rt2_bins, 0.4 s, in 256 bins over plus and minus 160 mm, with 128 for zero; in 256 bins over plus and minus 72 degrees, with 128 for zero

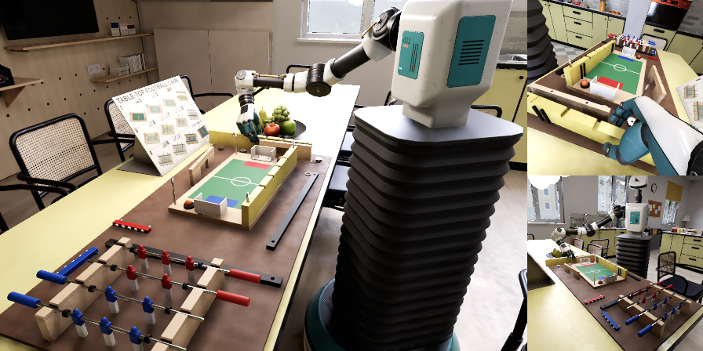R 375 -474 813, -36 23 -90, 55 84 0, 36, tips 15 21 124, 24 73 125, 6 72 125, -9 40 65, -22 39 59. Base. Camera 636 799 1286, -19 -87 -45, -98 22 0

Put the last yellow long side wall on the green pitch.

0 128 128 128 128 128 128 190 128 133 128 128 123 128 128 122 128 128 128 128 128 128 128 128 128 128
